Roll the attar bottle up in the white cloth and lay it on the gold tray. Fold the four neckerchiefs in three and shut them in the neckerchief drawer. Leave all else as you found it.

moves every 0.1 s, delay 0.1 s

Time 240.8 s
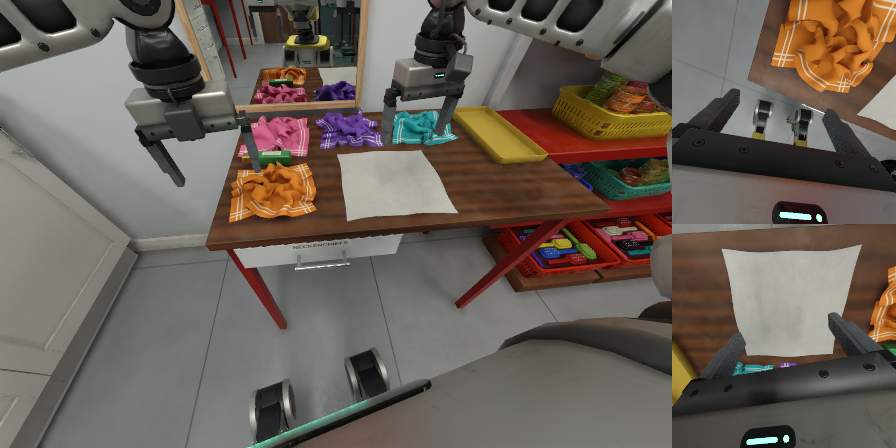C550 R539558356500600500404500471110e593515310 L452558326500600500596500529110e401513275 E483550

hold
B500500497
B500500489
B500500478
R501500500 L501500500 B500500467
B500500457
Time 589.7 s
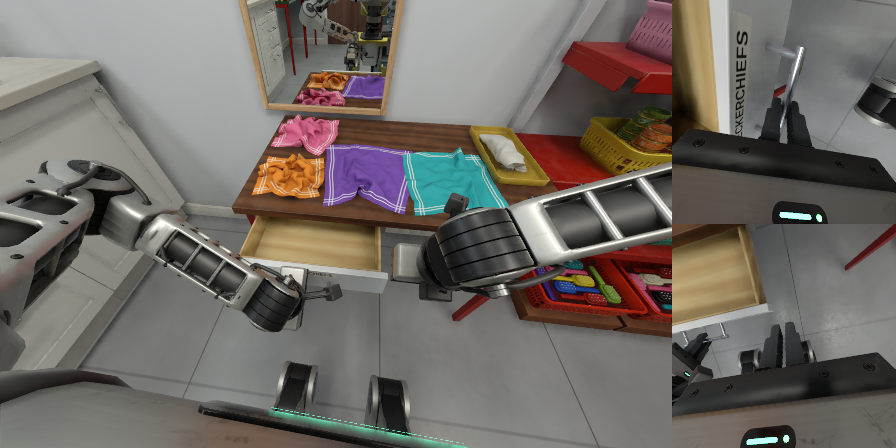C550 R535593298504594534599500488006e602522283 L479628303504590543489544411010e416551306 E508550

L500499487
hold
hold
L501499496
L501499500
L501499501
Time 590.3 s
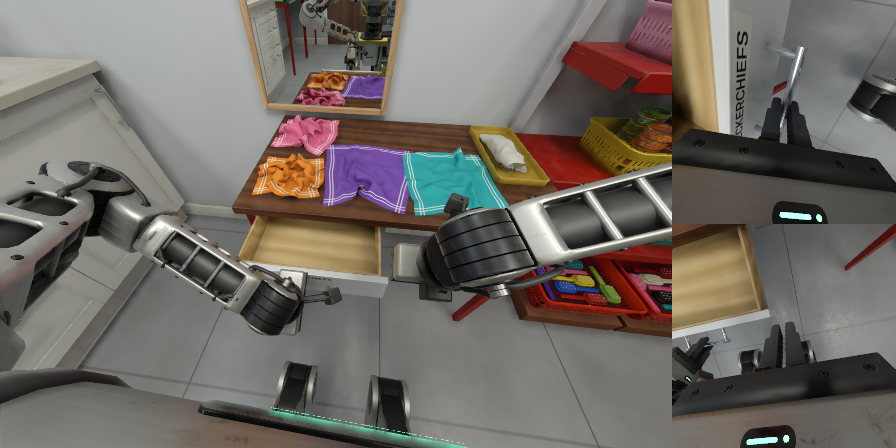C550 R535593298504594534599500488006e602522283 L479628302504591542489542410010e416551306 E508550

hold
hold
L501499501500500499510
L501499501500500499506
hold
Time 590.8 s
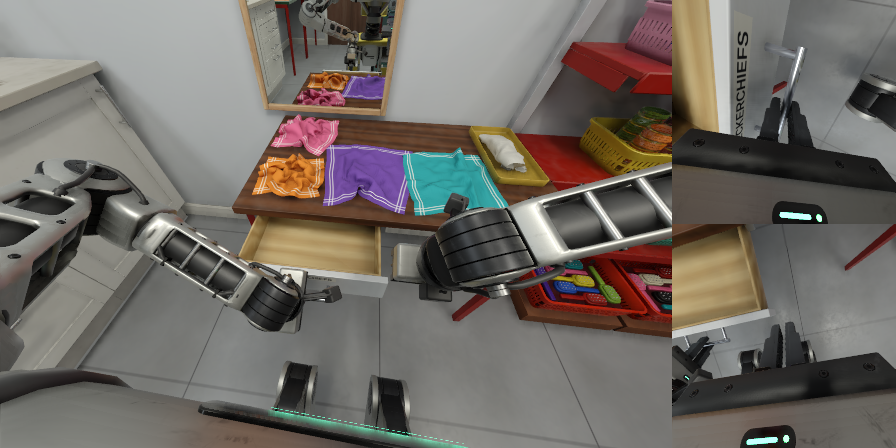C550 R535593298504594534599500488006e602522283 L480628303505591541489541410019e415551306 E508550

hold
L500500499499500500514
hold
L500500500
hold
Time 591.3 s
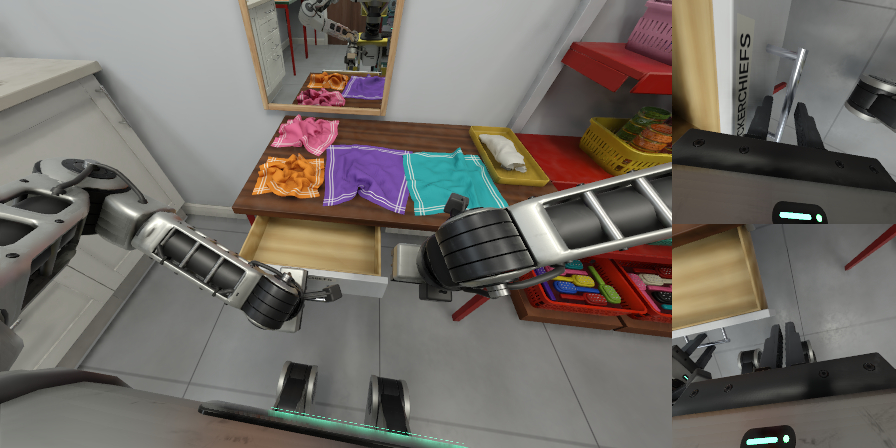C550 R535593298504594534599500488006e602522283 L480628303505592540489540409030e415550306 E508550

L500498499
L499494496
L499487492
L499480490
L498475492
L497473496e497484503
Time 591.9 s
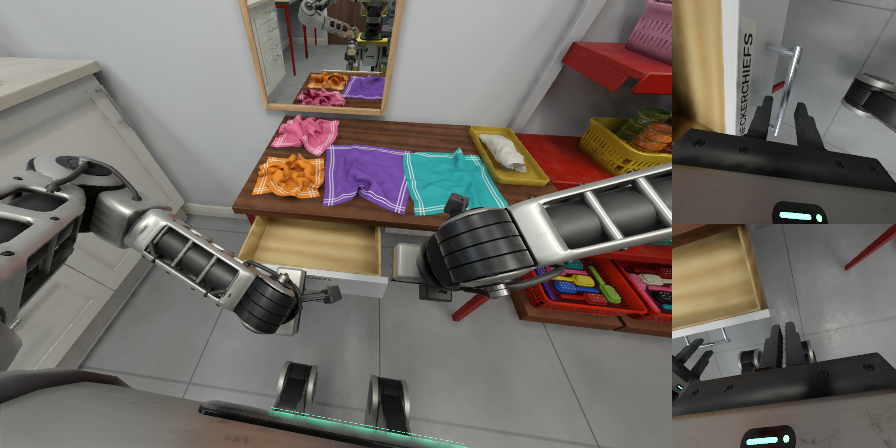C550 R535593298504594534599500488006e602522283 L479623300505591540489540409030e414549306 E508550

L494471502499500501500
L490467507497500501500
L485465510495500501500
L483465513494500501500
L482467515494500501500
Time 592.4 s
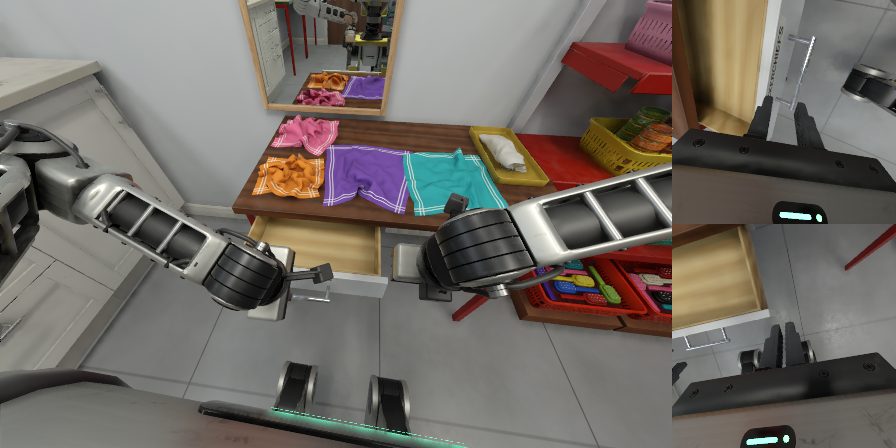C550 R535593298504594534599500488006e602522283 L474604302504594535489535407030e404533303 E508550

L481468515494500500500
L479471516495500500500
L478473520494499501500
L478476522494499501500
L480479521495500501500
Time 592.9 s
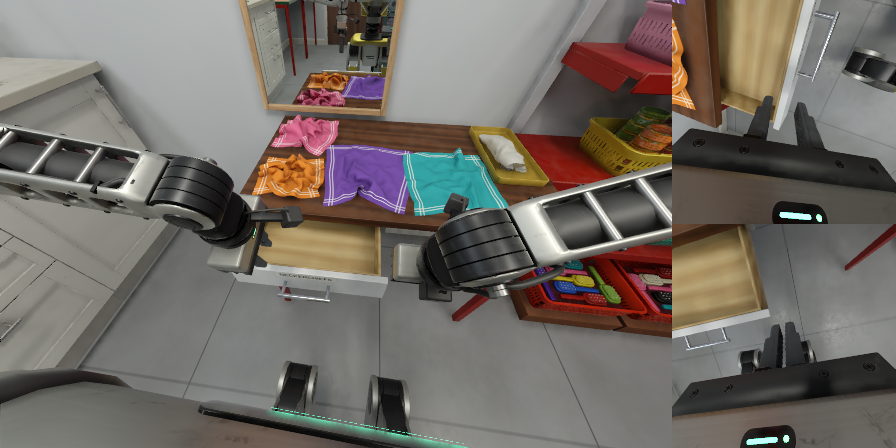C550 R535593298504594534599500488006e602522283 L464590310503596526489526404030e392524293 E508550

L485486515496500501500
L493494508
L498499502500500500500
L500500500
hold
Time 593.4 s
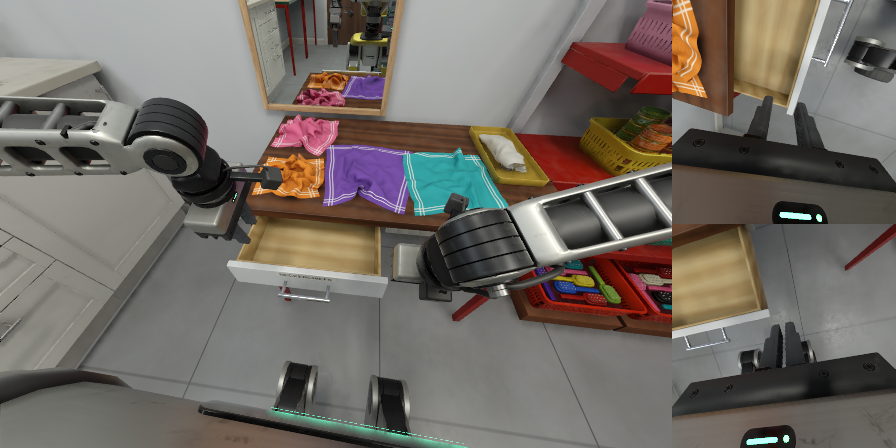C550 R535593298504594534599500488006e602522283 L458583317503598521489521403030e387522288 E508550

B505500500
B517500500
B533500500
B546500500
B552500500
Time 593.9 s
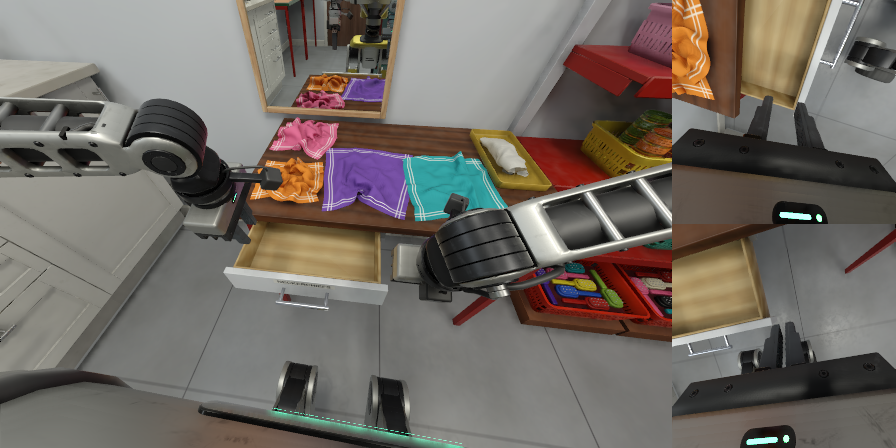C549 R535593298504594534599500488006e603522286 L458583317503598521489521403030e388522291 E508550

B550500499
B541500499
B526500500
B510500500
hold
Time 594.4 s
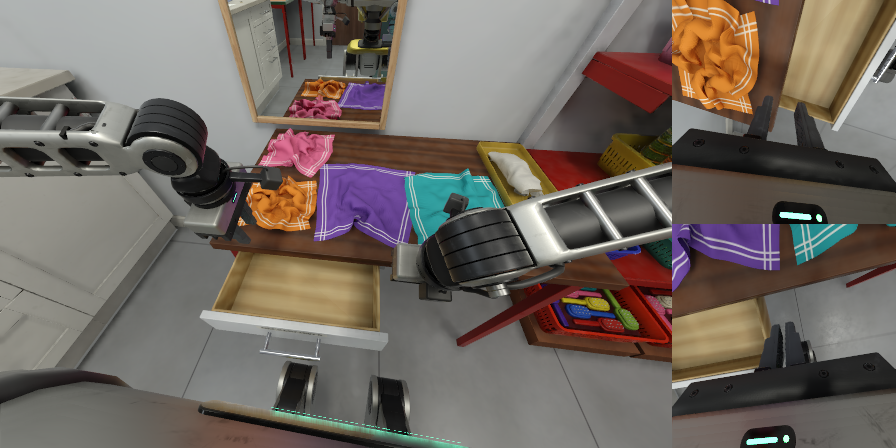C550 R535594297504594534599500488006e602522283 L458584316503598521489521403030e387521288 E508550

hold
hold
hold
hold
R509497502499496499504 L511499501499500500503
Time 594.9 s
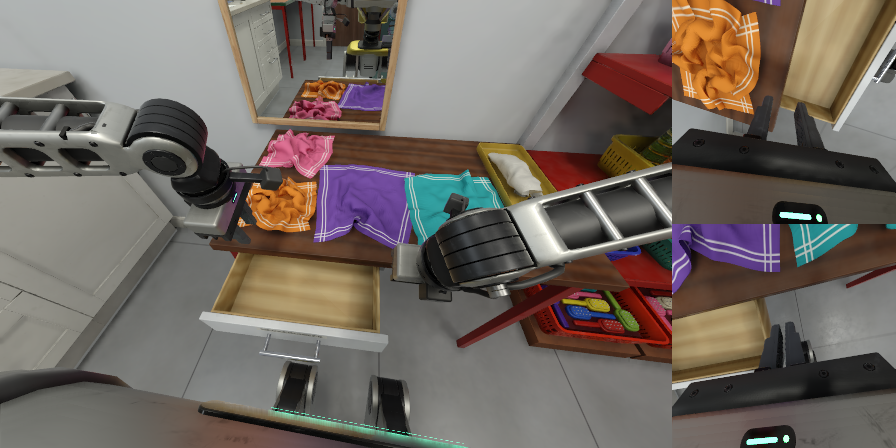C550 R535593298504594534599500488006e602522283 L458583317503598521489521403030e387522288 E508550

R519494504498492497511 L523499503498500500504
R527492505497489497500 L531498504498500501500
R529491505496487496507 L533498504498500500503
R532490505496486496500 L537498505497500500500
R534489506496486496507 L539498505497500500503
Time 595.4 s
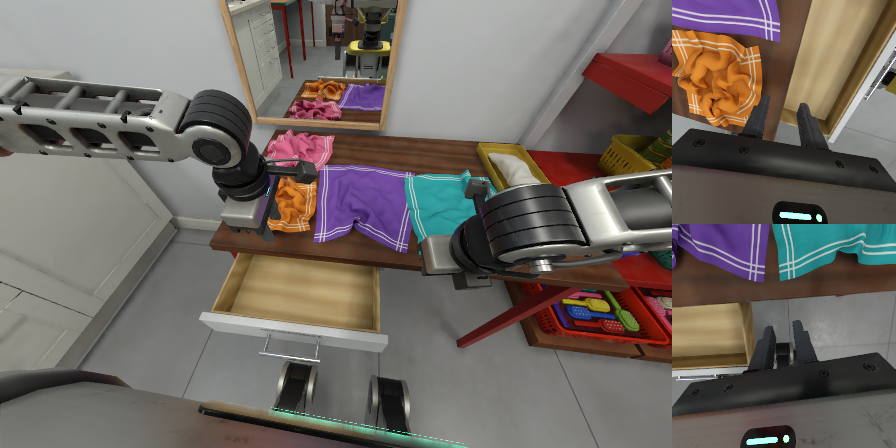C550 R549589300504595530599494508024e615518269 L474583319502599517489517402037e402520301 E508550

R536489506496485496500e522493463 L541498505497500500500e539494523
R536489507496484495507 L541498505497500500500
R536490507496483496500 L542497506497500500500
R536491507496483496504 L542498505497500500504
R535491507496483496500 L540498504497500500500
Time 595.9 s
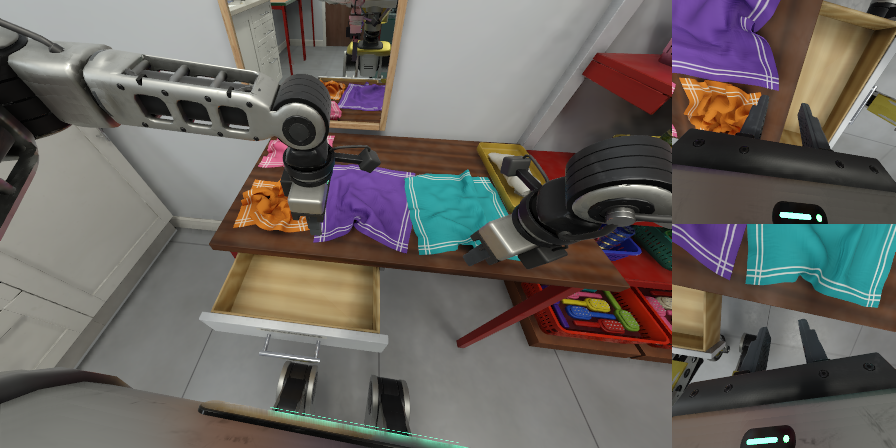C550 R566584303502597524594489534042e623517253 L494581321501599511489512401044e419518311 E508550

R533492508496483496500 L539499504497500500500
R530495508496483497500 L537499504498500500500
R527497507496484497500 L534500503498500500500e534499504
R525500507496484497500 L531501502
R523502508496484497503 L530502502499500500500
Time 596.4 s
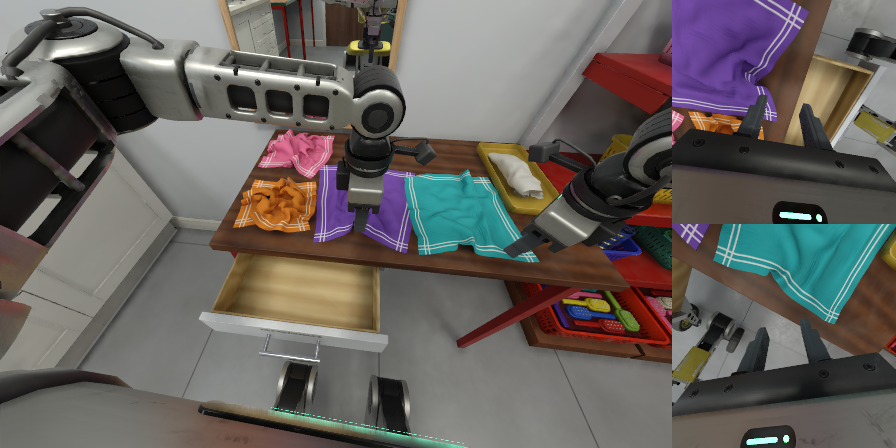C550 R582581307501598517579488561042e627519243 L514581323501600507489507401044e440519315 E508550

R522506508496483497500 L530505501498500500500
R522508509496483498500 L530507501
R521509509496483498500e499499504 L529509501499500500500
R520510510496482498500e498498507 L529511501499501500500
R520512510496482498500e498500508 L528512501499500500500
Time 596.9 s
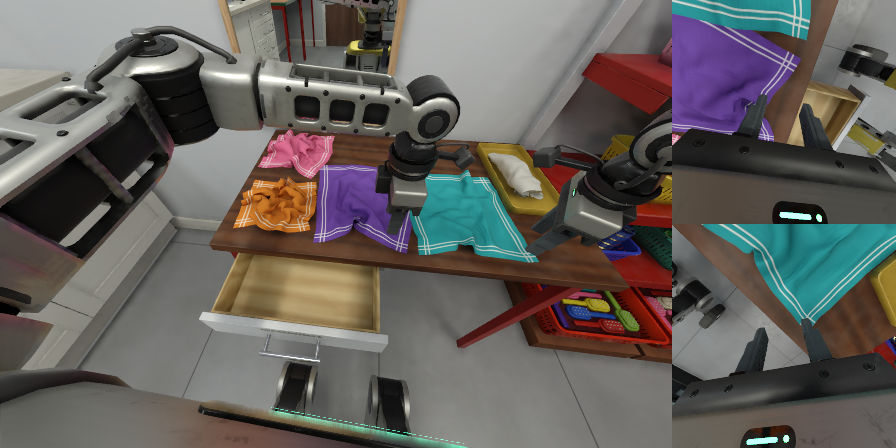C550 R595585312501600510553491585045e627519244 L531585323500600503488503401044e460523315 E508550

R519513509496483499500e498501508 L527513500499500500500
R518513509497484499500 L525513500499500500500
R517513508497484499500 L524513500
R515512507497485500500 L522512501499500499500
R514510507497487500500 L520511501
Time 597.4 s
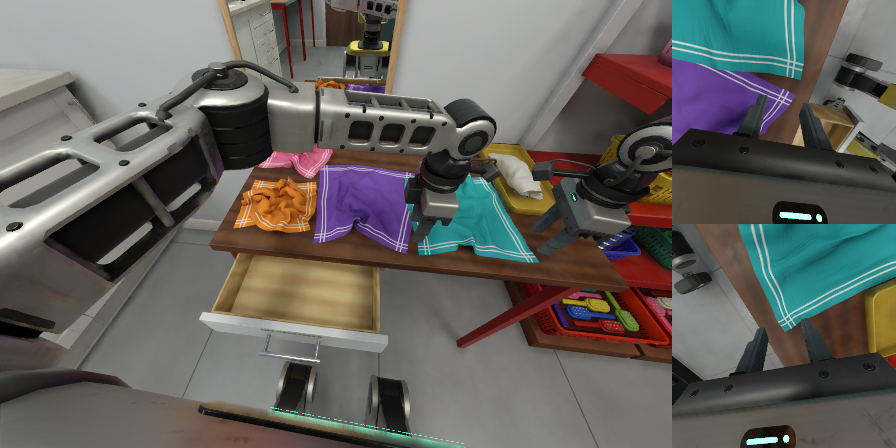C550 R604592316501600504528496596045e626520247 L543592323500600502488501401044e471527311 E508550

R512509507497489500500 L518509500499500500500
R510508506498490500500 L515507500
R507504503499494500500 L509504500
R502501501
hold
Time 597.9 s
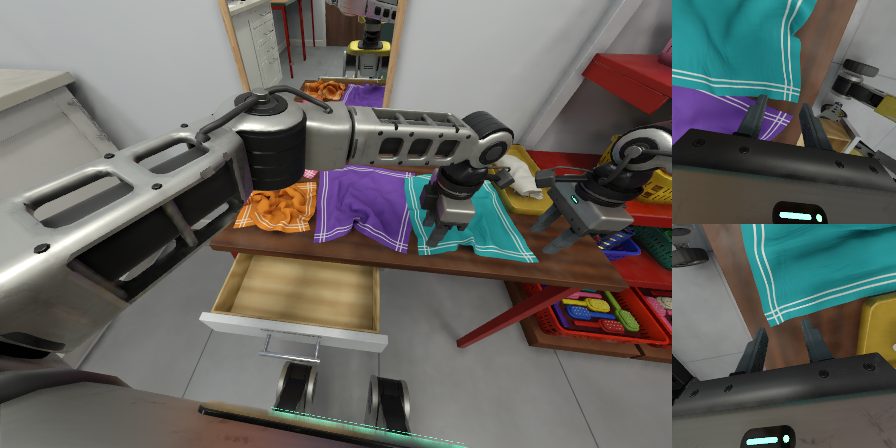C550 R609595319500600500512500599045e625521251 L551595323500600500488500401044e481531307 E508550

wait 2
L500500500
R500502500 L500503500
R500507500 L500507501
R499511500 L500511501
R498514500 L500514501
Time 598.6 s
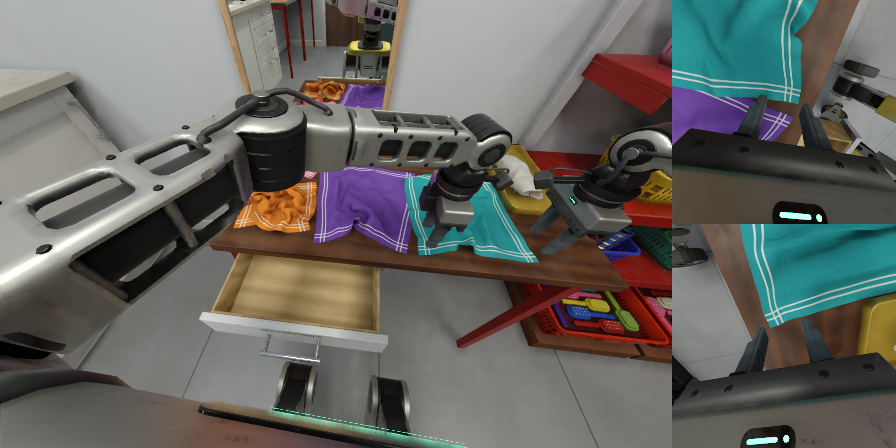C550 R608597319500600500512500599045e625522252 L551597324500600500488500401044e481533307 E508550

R499515501 L500515501
R499515501 L500515502
R499513501 L500514502
R499512501 L500512501
R499508500 L500508500
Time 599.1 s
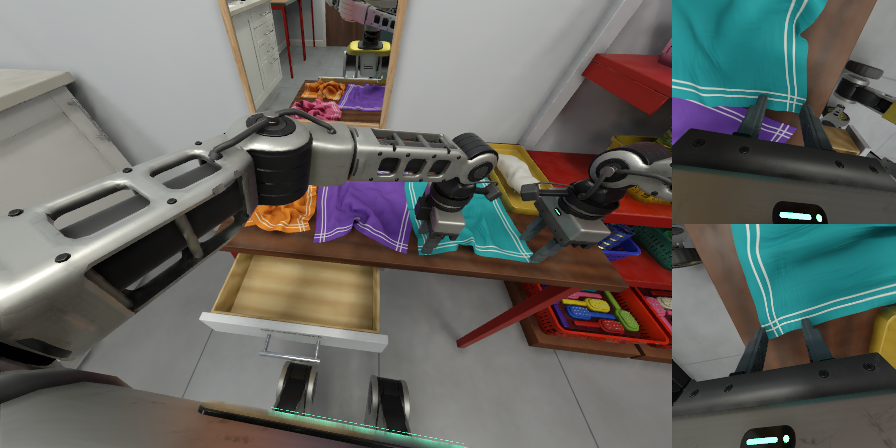C550 R608604319500600500512500599045e624524254 L550604325500600500488500401044e482537306 E508550

R499504500
R500503499500500500497
hold
R500502500
hold
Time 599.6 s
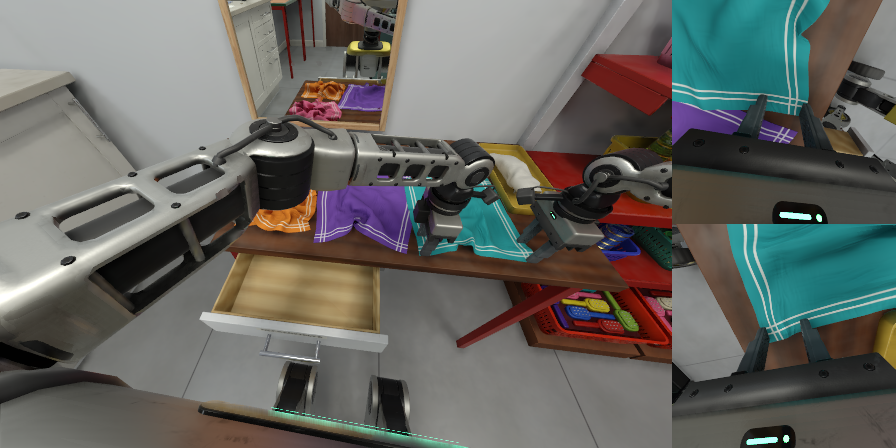C550 R608606320500600500512500599042e624525254 L551606325500600500488500401044e482538305 E508550

hold
hold
R500502499500500500497 L500502500500500500494
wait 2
R500502500
R500502500500500500495 L500502501500500500496
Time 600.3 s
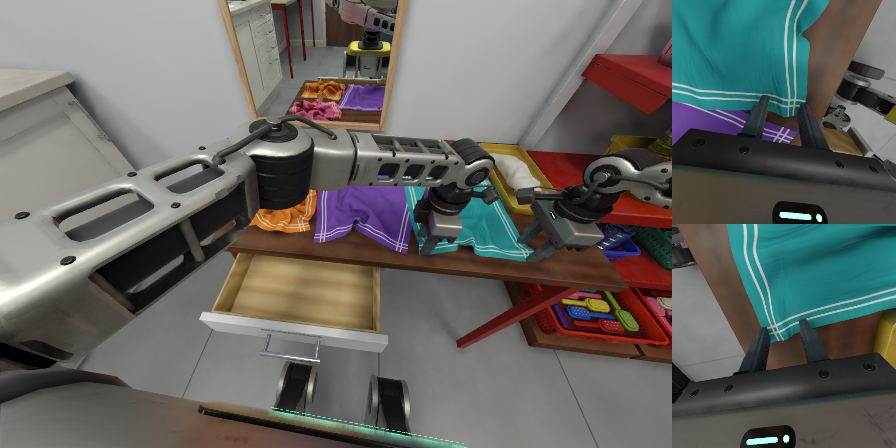C550 R608606320500600500512500599039e624525254 L551606325500600500488500401038e482538306 E508550

Le500497500
hold
hold
hold
R500502500499500500495 L500502500500500500496
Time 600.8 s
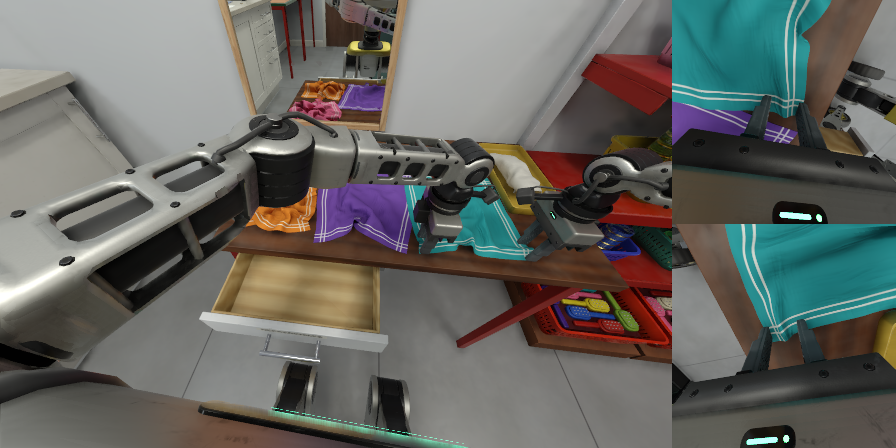C550 R608606320500600500512499599034e624525254 L551606325500600500488500401034e482537306 E508550

hold
hold
hold
R500502499500500500496 L500502500500500500495
hold
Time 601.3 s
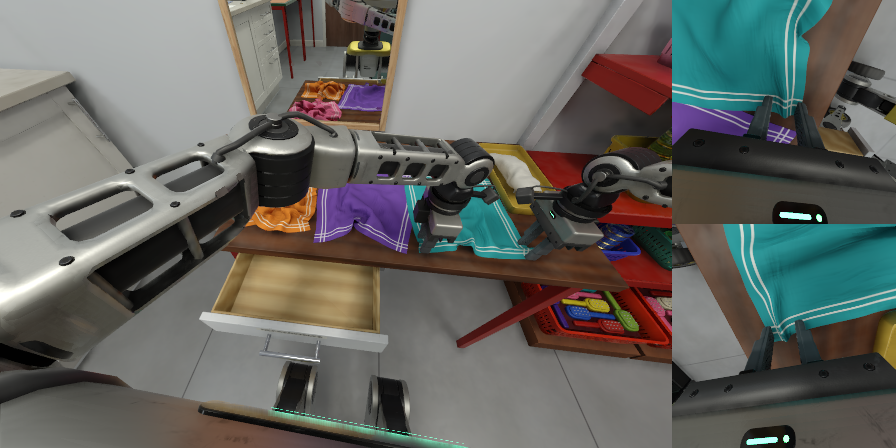C550 R608606320500600500512500599029e624525255 L551606325500600500488500401030e482537306 E508550

hold
hold
R501502499500499501496 L499502500500500500496
hold
R500502500500500500500
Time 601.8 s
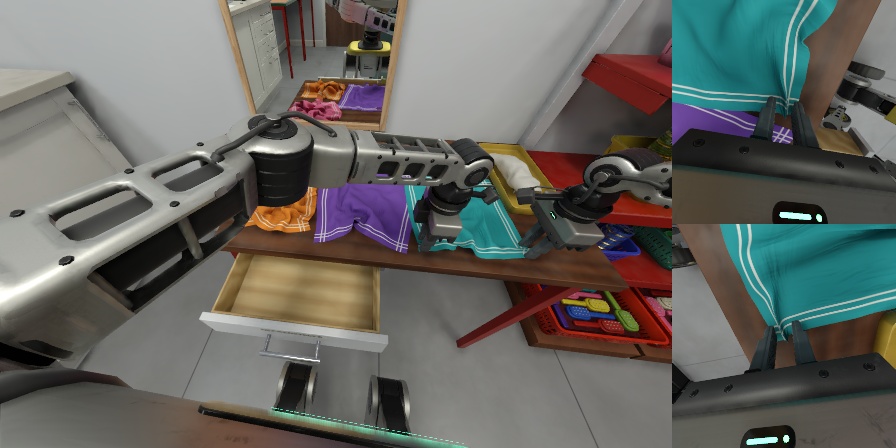C550 R608606320500600501511499599021e624525254 L551606325501600501488501401021e482537306 E508550

hold
R500502499499500500495 L500502500499499501495
hold
L500502500500500500500
hold
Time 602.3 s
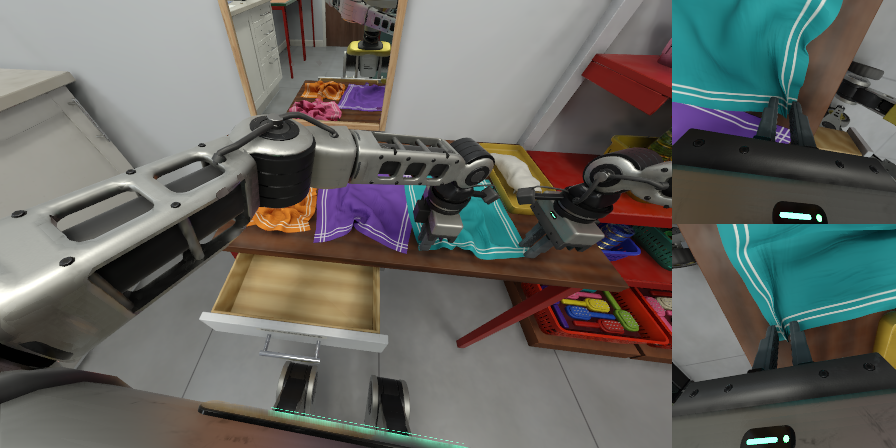C550 R608606320500600500512500599016e624525254 L551606325500600500488500401016e482537306 E508550

R500502500500500500495 L500502500500500500496
hold
hold
hold
R500502499500500500497 L500502500500500500496
hold
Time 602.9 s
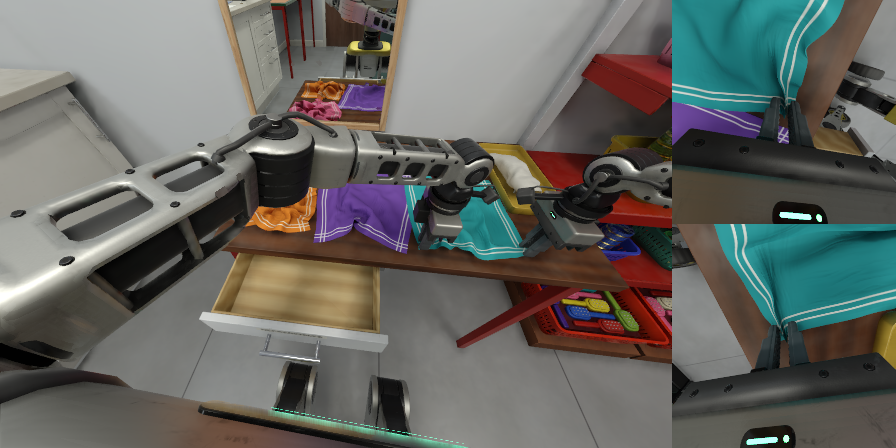C550 R608606320500600500512500599008e624525254 L551606325500600500488500401008e482537306 E508550

hold
R501502500499500500500
R501502500499500500497 L499502500500500500497
hold
R500502499500500500504 L500502500499500501505
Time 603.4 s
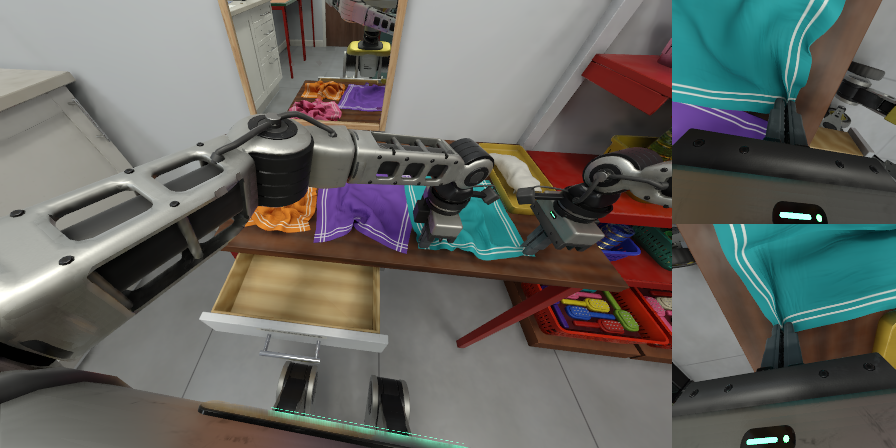C550 R608606320500600500512500599003e624525254 L551606325501600501488501401003e482537306 E508550

hold
R500502499500500500495 L500502500500500500495
hold
hold
hold
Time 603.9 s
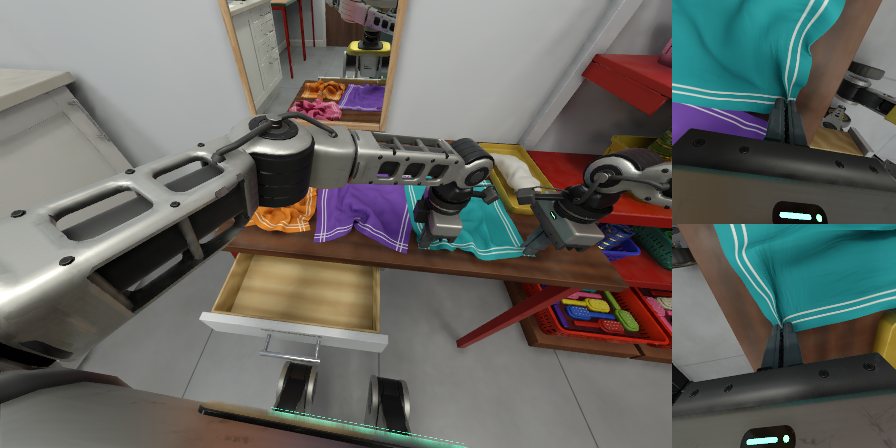C550 R608606320500600501512499599002e624525254 L551606325500600500488500401002e482537306 E508550

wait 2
R501494499 L498494500
R502486497 L497486500
R503477497e502489493 L497478500
R503474496e502489493 L496474500
R502473496 L496472500
R502472495 L496472500
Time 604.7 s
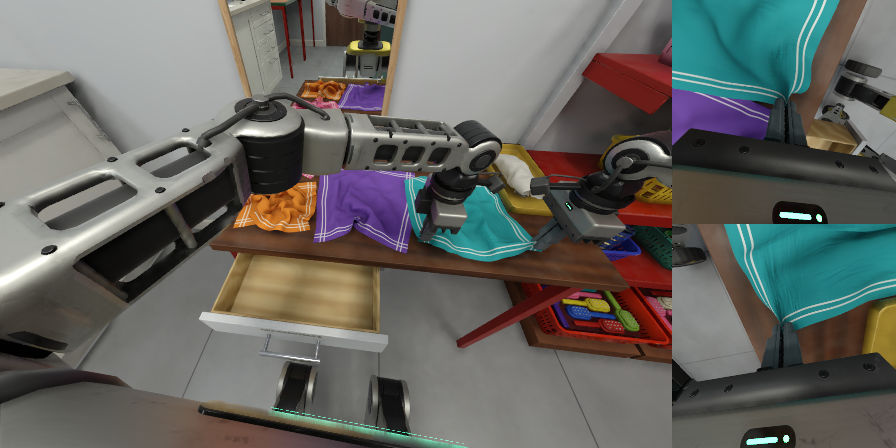C550 R609597318500600501511499599002e625521251 L549597325500600500488500401002e480532307 E508550

R502471494 L496471498
R501470494 L496470496e493480502
R500469493501500500500e503494488 L496468493501500500500e494479502
R500467491 L496467492502500500500e493480502
R499465490502500500500 L496466490502500500500e493480501
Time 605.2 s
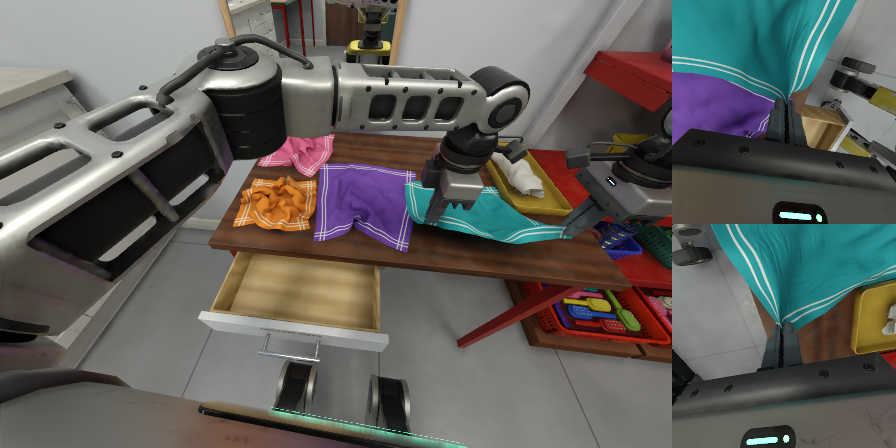C550 R609581315500600501511499599002e626518245 L547581323500600501488501401002e476522309 E508550

R499468489502500500500 L495468488502500500500e493480500
R499468488502500500500 L494468488502500500500
R498468488502500499500 L494468487502500500500
R497468486502500499500 L493468486502500500500
R495467484502500500500 L491467485502500500500
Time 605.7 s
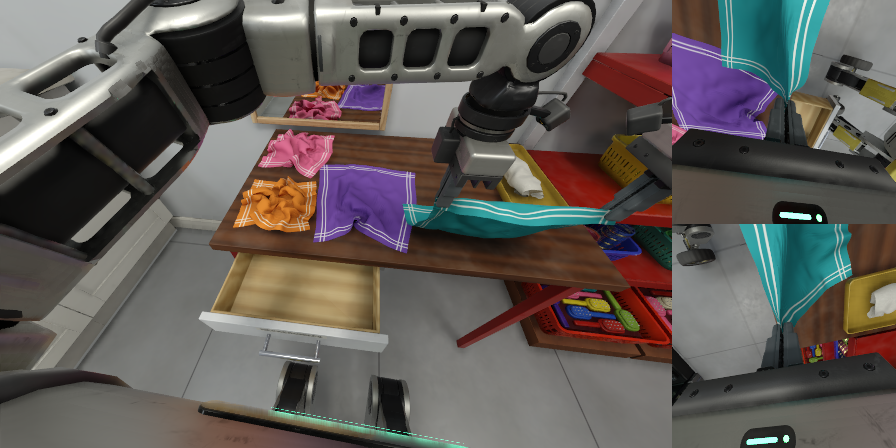C550 R609564309501600505511495599002e628517237 L544564317501600505488505401002e472512309 E508550

R492466482502500500500 L490466483502500500500
R490466481 L489466481502500500500
R488468482501500500500 L488469481502500500500e490479496
R486472483502500500500 L486472483
R485480485 L485479486501500500500
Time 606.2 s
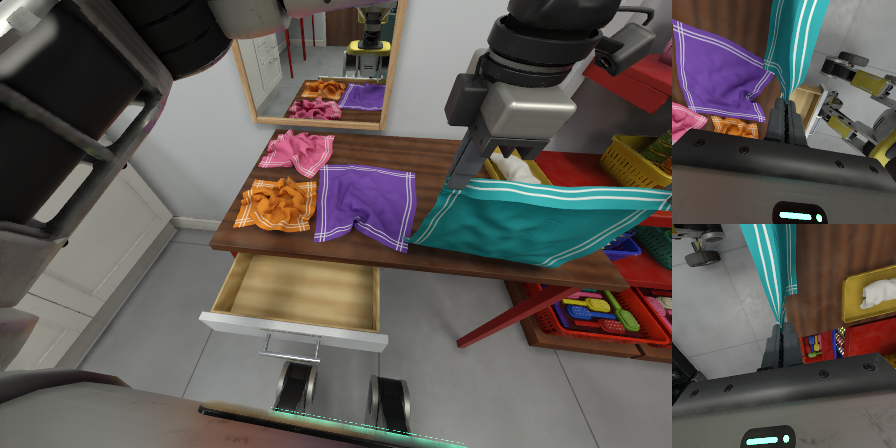C550 R604546300501600509511491599002e628516232 L539546308501600509488509401002e467502308 E508550

R484488489 L484487489
R482494493 L482495492
R479498496 L479499495
R475501498e498490505 L475501497
R470503498 L470502499
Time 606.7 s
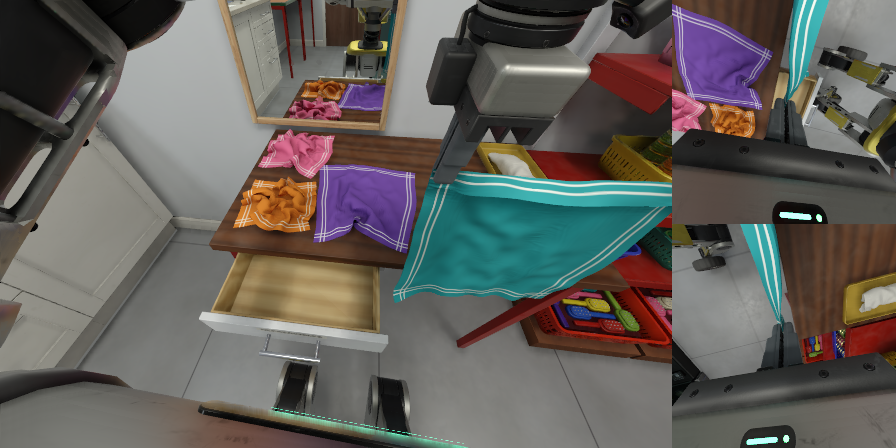C550 R593540294501599510511490599002e628512233 L528540302501599510488510401002e456498309 E508550

R466502499 L466503499
R463503500499500501500 L464503499499500500500
R461503500 L462503500e463502500
R461503501 L460503501499500501500
R460503501499500500500 L460503502499500501500
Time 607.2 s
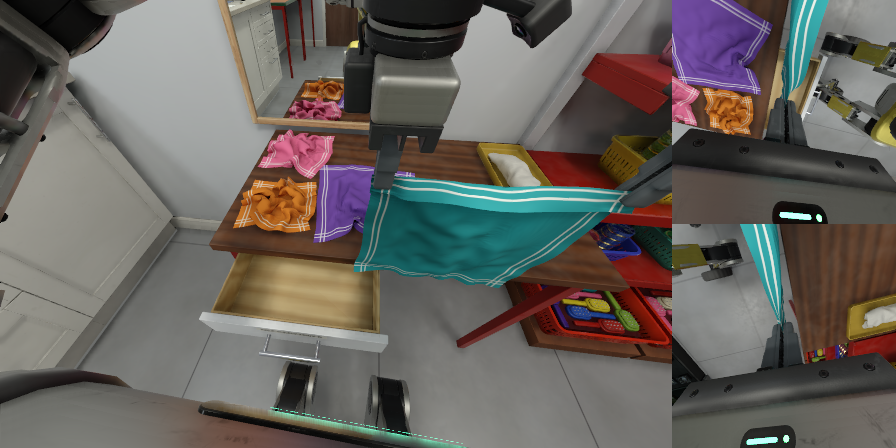C550 R577541294501600509512491599002e625506240 L511541302502600509488509401002e441500311 E508550

R461504502e484479525 L461504502
R462504503 L463504503499500501500
R464504503499500501500 L465504502
R467504504 L467504503498500500500
R469505504499500501500 L468505504
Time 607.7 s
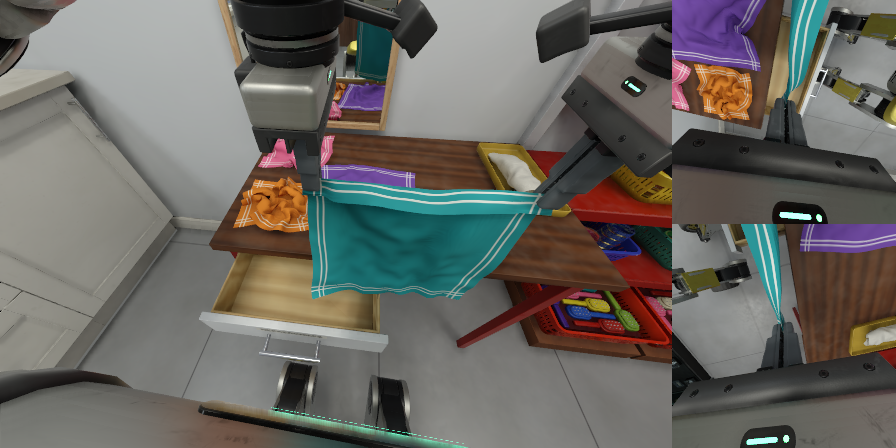C550 R554543295501600507512493599002e615495256 L489543303501600507488508401002e417506307 E508550

R469505504 L469506505
R468506505499500500500e477488523 L469506505499500501500
R468507506498500500500e475488523 L469507505498500501500
R469508506 L469508505
R470508506499500501500 L469508506499500500500
